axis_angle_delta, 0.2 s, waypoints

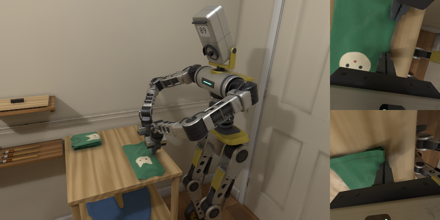R 381 -183 801, 0 9 -100, -100 -3 0, 2. L 382 -74 805, 1 -34 -94, -100 -2 0, 2. Base. Camera 748 950 1488, -36 -86 -36, -93 38 2

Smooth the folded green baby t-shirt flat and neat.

right position: -0.1 0.0 -0.5; rotation: 0.31 -0.94 0.13 0.1; gripper: 0.6
left position: -0.2 -0.2 -0.4; rotation: -0.62 -0.72 0.32 0.1; gripper: 0.6
base: 0.0 0.0 0.0
